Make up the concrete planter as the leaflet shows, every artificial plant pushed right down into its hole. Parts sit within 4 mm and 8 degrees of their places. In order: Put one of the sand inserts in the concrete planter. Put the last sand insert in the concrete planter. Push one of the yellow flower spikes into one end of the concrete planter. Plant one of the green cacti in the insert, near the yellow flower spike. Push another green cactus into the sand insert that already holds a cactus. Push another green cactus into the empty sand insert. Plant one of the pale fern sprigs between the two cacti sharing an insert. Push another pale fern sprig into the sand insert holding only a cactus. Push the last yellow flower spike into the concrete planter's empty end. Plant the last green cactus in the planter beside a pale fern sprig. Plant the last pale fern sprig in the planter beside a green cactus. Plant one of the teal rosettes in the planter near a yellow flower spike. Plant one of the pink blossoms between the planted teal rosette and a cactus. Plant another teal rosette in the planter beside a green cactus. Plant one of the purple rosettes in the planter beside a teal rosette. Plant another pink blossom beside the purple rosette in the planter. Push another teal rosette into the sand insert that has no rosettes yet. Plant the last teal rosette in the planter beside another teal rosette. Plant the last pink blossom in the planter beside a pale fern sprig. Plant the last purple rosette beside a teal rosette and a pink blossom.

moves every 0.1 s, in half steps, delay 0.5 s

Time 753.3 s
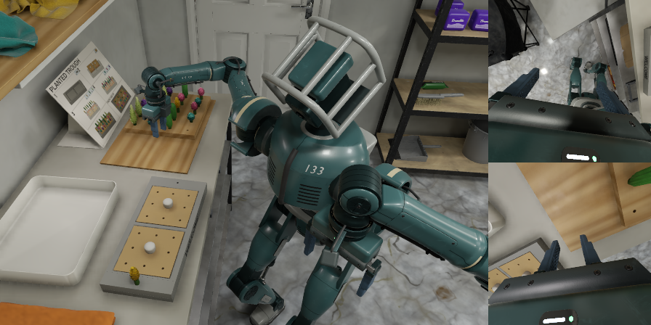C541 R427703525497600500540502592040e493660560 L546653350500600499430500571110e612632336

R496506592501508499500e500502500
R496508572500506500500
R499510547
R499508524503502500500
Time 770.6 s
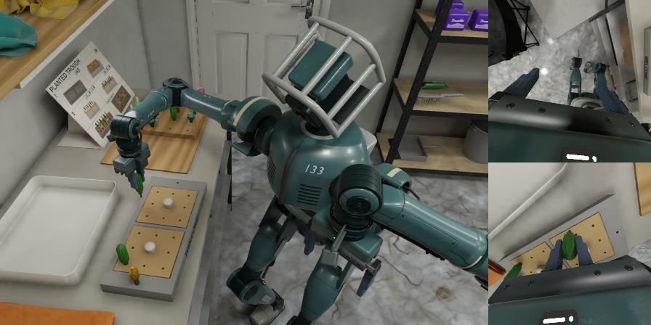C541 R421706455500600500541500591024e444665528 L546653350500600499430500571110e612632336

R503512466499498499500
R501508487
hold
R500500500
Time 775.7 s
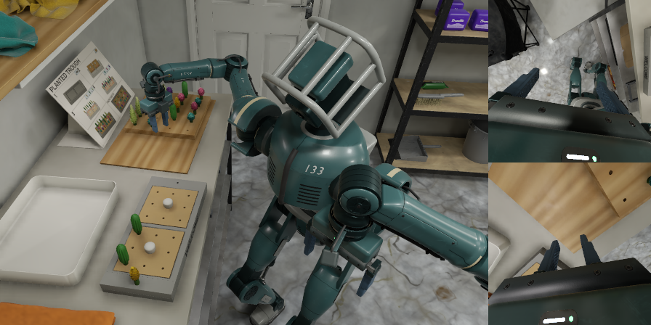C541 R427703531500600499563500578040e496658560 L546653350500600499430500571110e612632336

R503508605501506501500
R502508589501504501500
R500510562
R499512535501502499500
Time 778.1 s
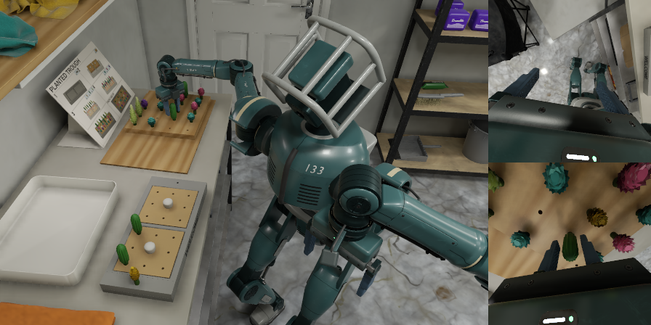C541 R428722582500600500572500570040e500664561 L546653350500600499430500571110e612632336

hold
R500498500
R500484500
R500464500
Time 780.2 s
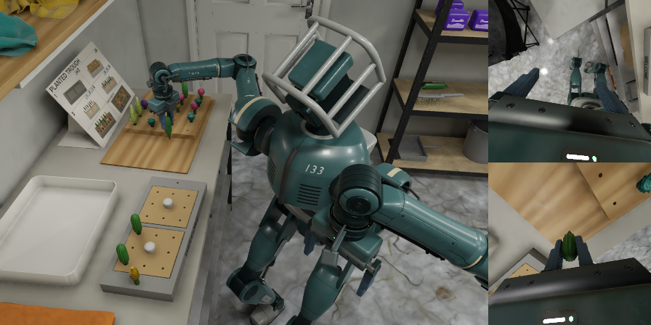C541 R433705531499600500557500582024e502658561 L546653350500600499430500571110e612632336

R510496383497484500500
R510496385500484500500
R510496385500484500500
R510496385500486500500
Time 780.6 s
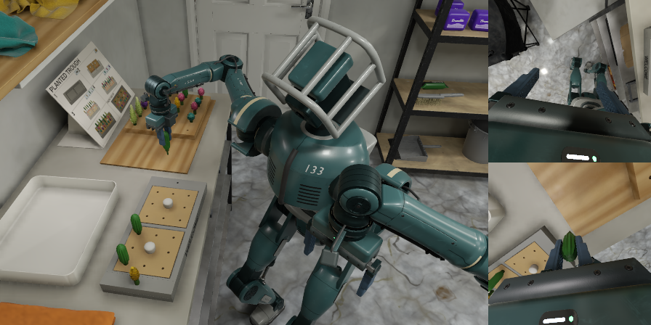C541 R435703506499600501547499588024e490658559 L546653350500600499430500571110e612632336

R510498383499488499500
R510504383497488500500
R510510385499488501500e415522398
R508522401499490501500e438518407
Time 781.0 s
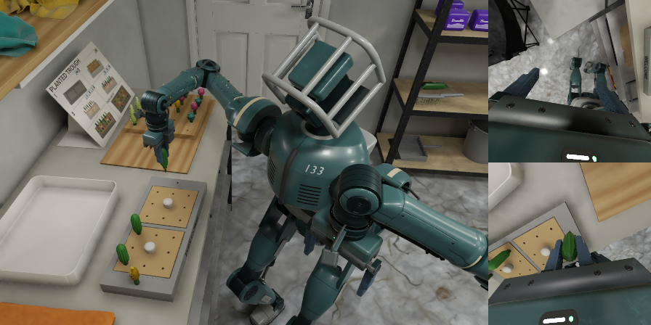C541 R437702482499600501536500593024e469659551 L546653350500600499430500571110e612632336

R507532419500494500500e456514425
R504536453499496499500e479514456
R501528479
R500518494
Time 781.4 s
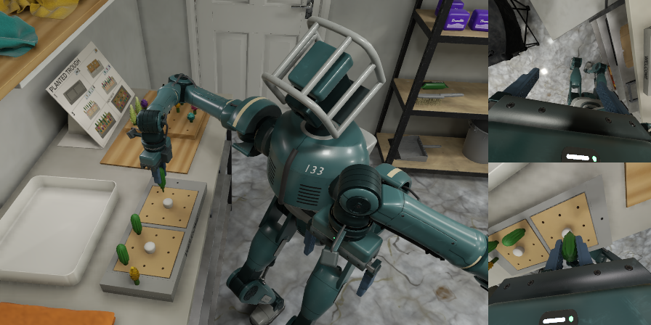C541 R439703458499600500528500596024e448664533 L546653350500600499430500571110e612632336

hold
hold
hold
R500508500
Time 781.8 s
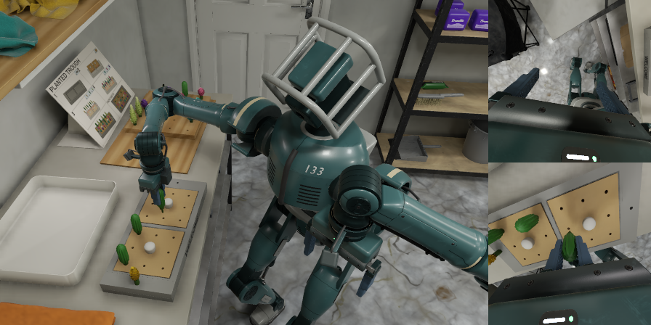C541 R440709444500600501523499597024e438668517 L546653349500600499430500571110e612632336

R500516500
R499520501
R500522503
R501526501
R500528500
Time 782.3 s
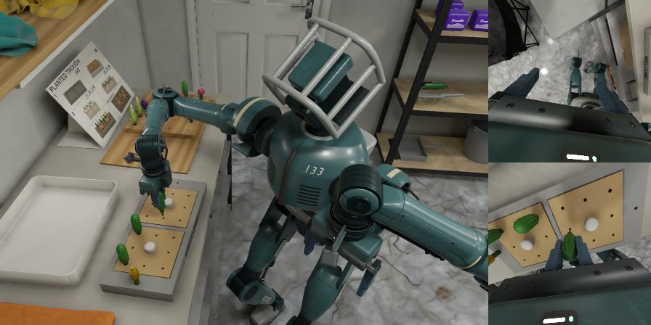C541 R440710443500600500523500597024e438668517 L546653350500600499430500571110e612632336

R499526499
R500520500
R500512500
hold
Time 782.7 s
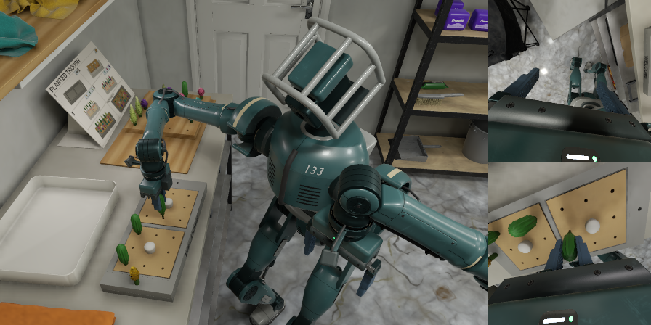C541 R440714444500600500523500597024e438669518 L546653350500600499430500571110e612632336

hold
R500508500500500500510
hold
hold
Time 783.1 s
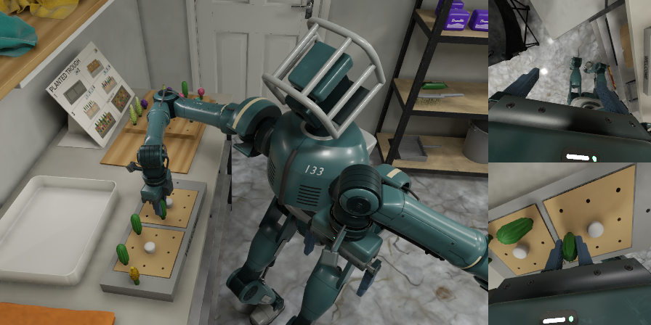C541 R440719443499600500523500597024e438670518 L546653350500600499430500571110e612632336

hold
R500494500
R500478500
R500456500
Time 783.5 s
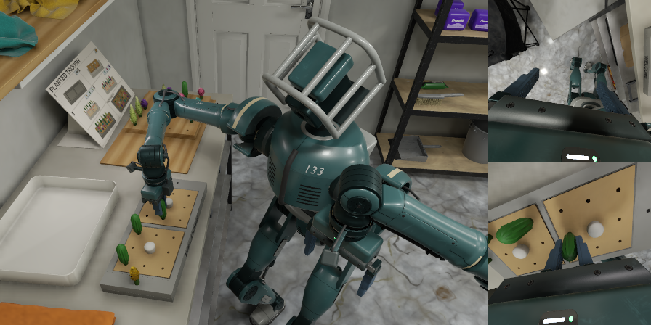C541 R440720443499600500523500597029e439671518 L546653350500600499430500571110e612632336

R500426500
R500408503
R493416518501502501500
R485440541
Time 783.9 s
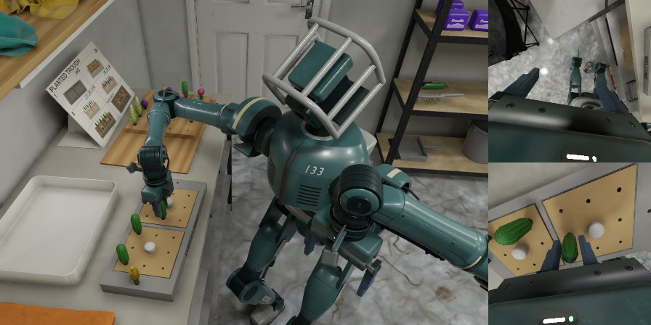C541 R440719443499600500523500597034e439671518 L546653350500600499430500571110e612632336

R470468572501506501500
R462490595500508503500
R456500606501508504500
R456502609503508503500
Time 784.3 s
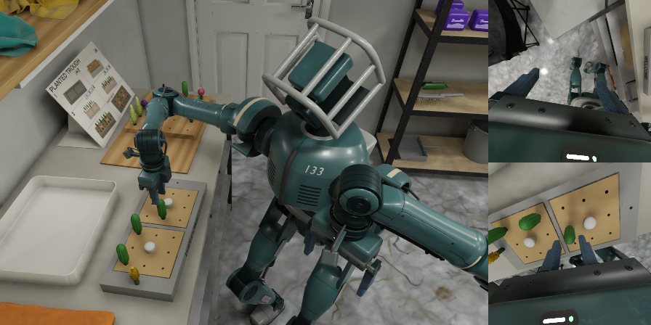C541 R440704444499600500523500597034e438668517 L546653350500600499430500571110e612632336

R456502609503510503500
R456502606504512504500
R456502609503512506500
R455502608503512506500
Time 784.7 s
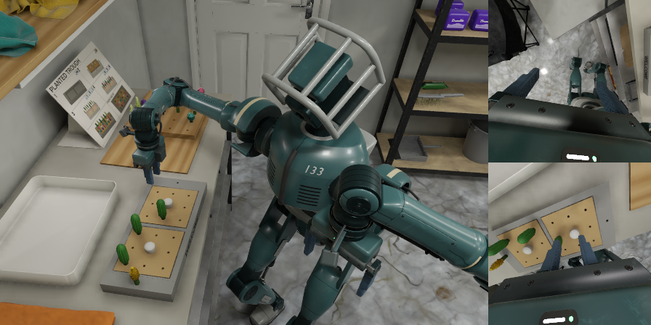C541 R433698460497600500528501596034e444665528 L546653350500600499430500571110e612632336

R456502609504512504500e557494537
R456502609504512504500e547500527
R456502609501514504500
R456502609503514506514
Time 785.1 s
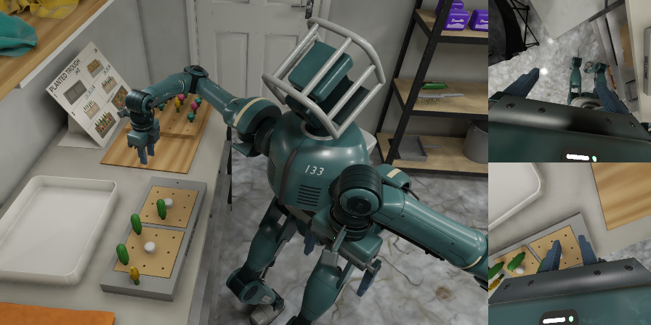C541 R424698482495600502535500594034e459662544 L546653350500600499430500571110e612632336

R455500608503512506500
R455502608503512506500
R456502609503512506500e510500504
R456502609504512504500e504502501
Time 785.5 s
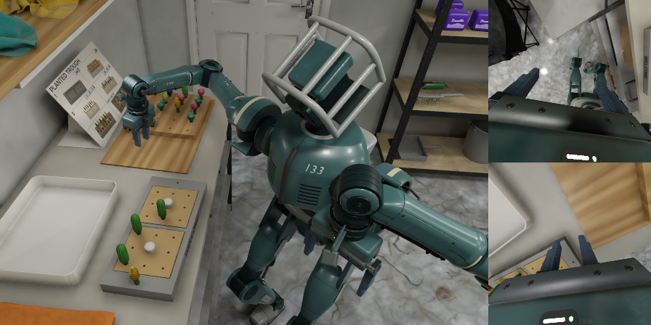C541 R415699505492600504543499590034e472660553 L546653350500600499430500571110e612632336

R455500608504512504500e494500497
R456500606501510504500e486498494
R456502606501510504500e480502492
R455504605503508503500e472504486
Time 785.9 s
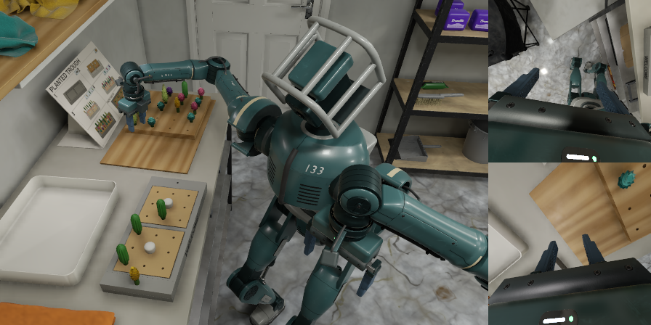C541 R406699528490599506551500586048e478658556 L546653350500600499430500571110e612632336

R458506596503506503500e462504482
R463508582503506503500
R473512558
R483512534503502503500
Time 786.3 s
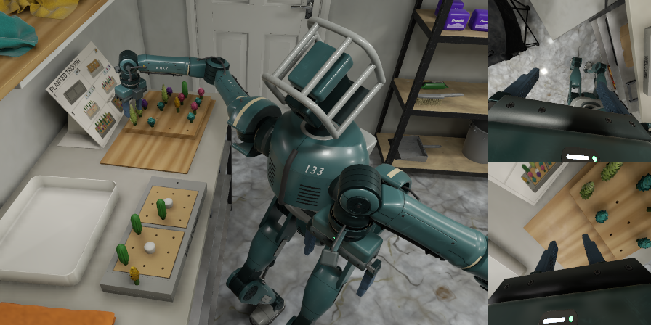C541 R397700551488599508558500582048e478658555 L546653350500600499430500571110e612632336

hold
R496502501
hold
hold
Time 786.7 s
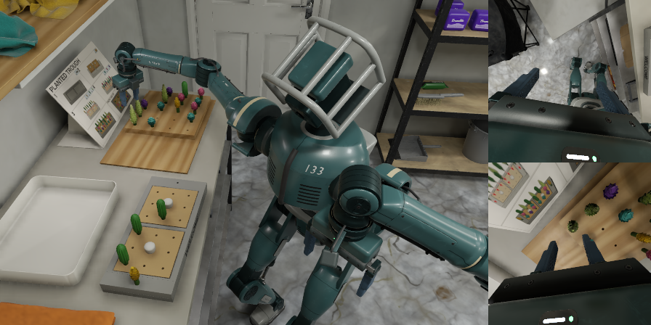C541 R390701570487599510562500579048e471659552 L546653350500600499430500571110e612632336

R499516499
R500534497
R501560499
R500576500
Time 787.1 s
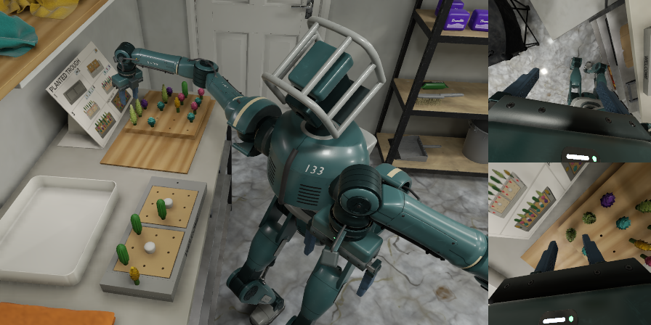C541 R388702573486598511562500578048e468659551 L546653350500600499430500571110e612632336

R500578500499500499500
R500568500
R500550500e499512499
R500532500e500514500
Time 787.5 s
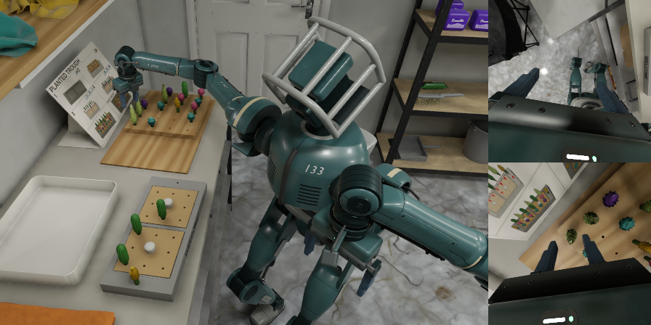C541 R388707573486598511562500579048e469660551 L546653350500600499430500571110e612632336

R501516499e500504500
Re501502501
R500500500
R500498500499500501460
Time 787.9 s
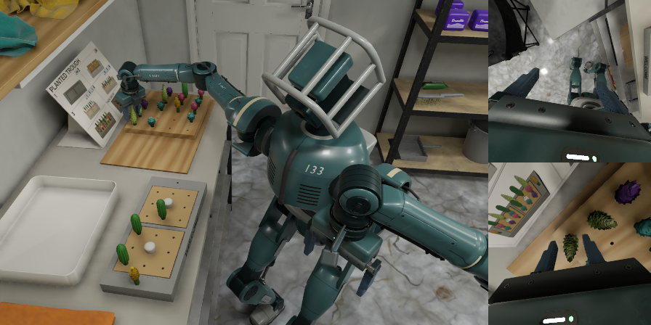C541 R388723573487599511562500578048e469661551 L546653350500600499430500571110e612632336

R500500500500500500460
R500500500500500500460
R499500499500500500463
hold
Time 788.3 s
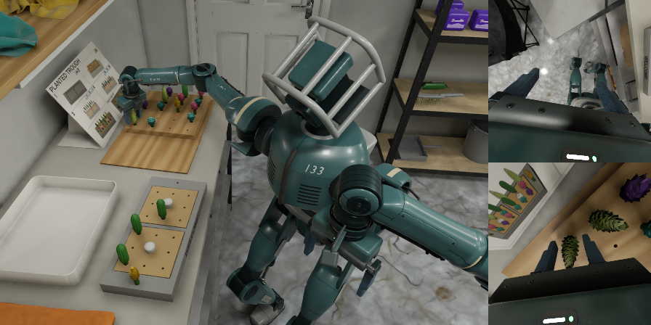C541 R388725573487599511562500579048e469663551 L546653350500600499430500571110e612632336

hold
R500496500
R500484500
R500466500
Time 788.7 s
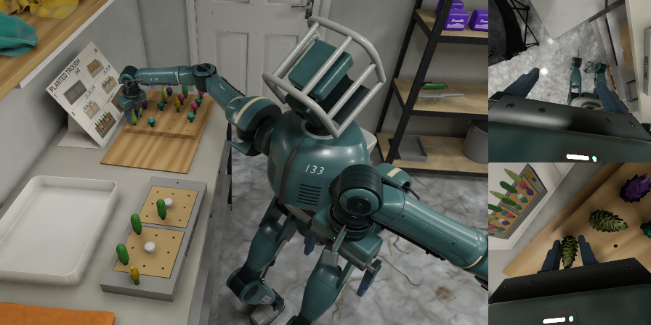C541 R388725573486599510562500579032e469663551 L546653350500600499430500571110e612632336

R500440497500498500500
R503422489500494500500
R508416466500490500500
R513422439500486500500
R517446415500482500500
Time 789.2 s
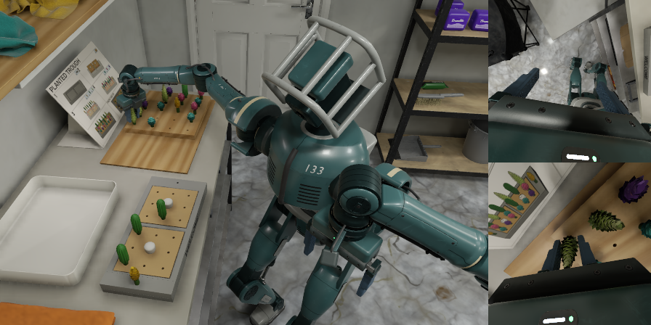C541 R388723573486599510562500578031e469663551 L546653350500600499430500571110e612632336

R521470400500480500500e523498511
R524486391499478499500e517506508
R524490388499478499500
R524492388499476499500
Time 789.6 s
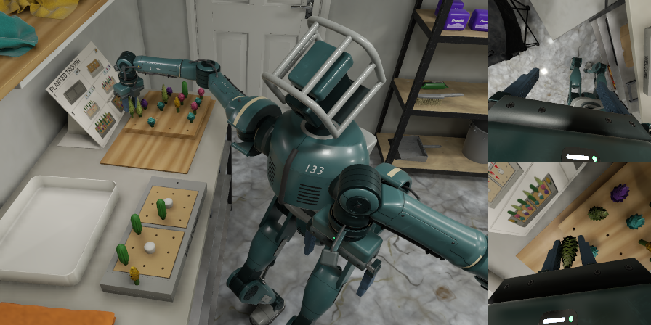C541 R389708568485598509558501582031e471660552 L546653350500600499430500571110e612632336

R524492385499474499500
R524492385499472499500
R524492385499472499500e479508490
R524490388500472500500e473512487
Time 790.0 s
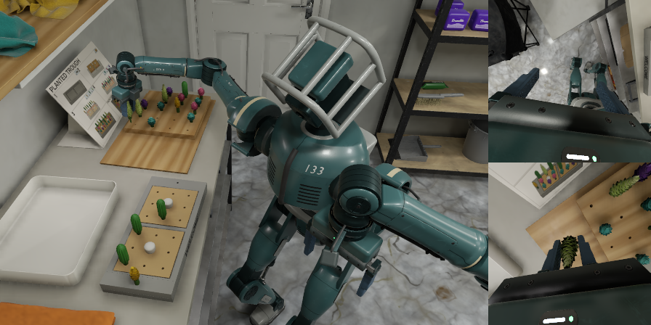C541 R393701547484598508545500589031e475659554 L546653350500600499430500571110e612632336

R522490387500470500500
R522490387499470499500
R524492388499470499500
R524492388497470500500
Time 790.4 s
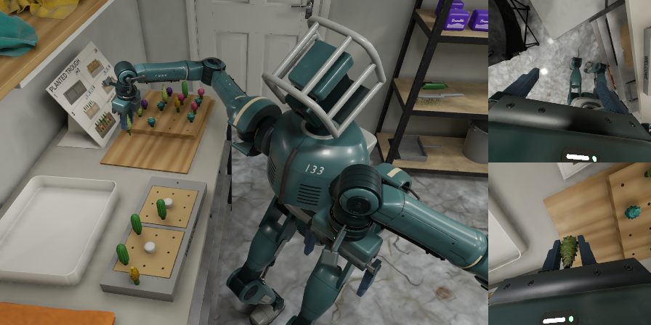C541 R398699524483598505528500596031e475659554 L546653350500600499430500571110e612632336

R524492388500470500500
R524490388500470500500
R522490390500472500500
R524490388499472499500
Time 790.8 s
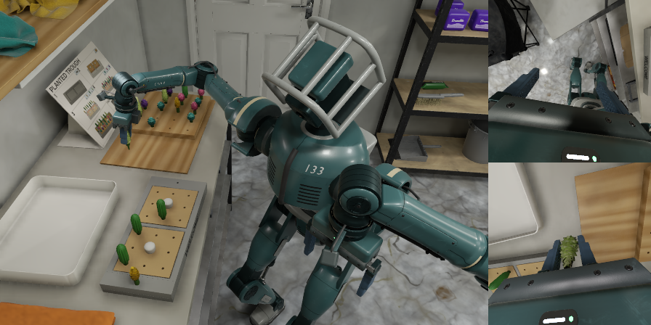C541 R403697500483598501507500600031e468660550 L546653350500600499430500571110e612632336

R524492388499472499500
R524490388499472501500
R525490390499472501500e446506418
R525492390500474500500e450502414
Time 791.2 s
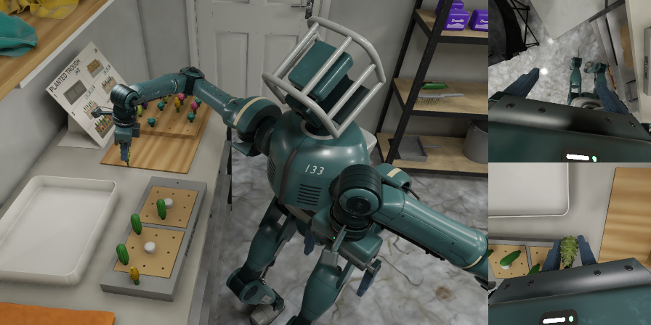C541 R408695477482598498485500599031e456662542 L546653350500600499430500571110e612632336

R522496390500476500500e456502408
R522506390500476500500e463504407
R524518394499478499500
R521540402497480500500
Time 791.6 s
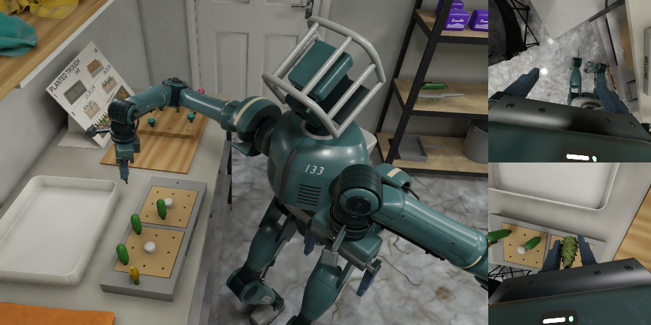C541 R413693454483598494466500594031e443665527 L546653350500600499430500571110e612632336

R518562414499482501500
R513576442499484501500
R508576466500488500500
R504560487500492500500
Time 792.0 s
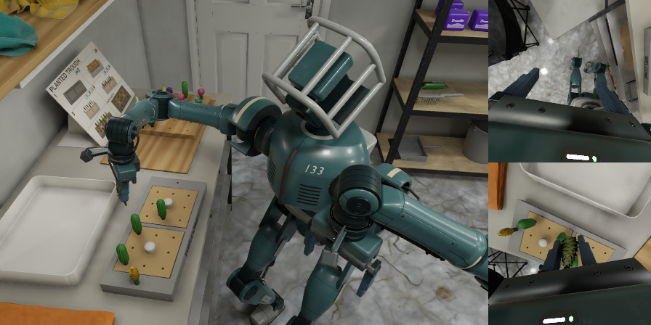C541 R418693431485598492449499586031e434665508 L546653350500600499430500571110e612632336

R501540496
R500518500499498501500
hold
R500500503
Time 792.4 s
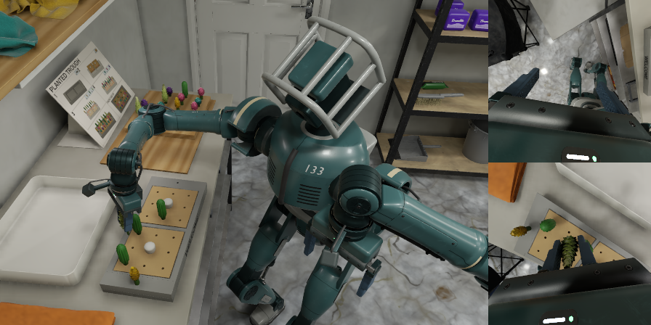C541 R421706415486598489439500579031e431670494 L546653349500600499430500571110e612632336

hold
hold
R501508501500500497500
R503516503
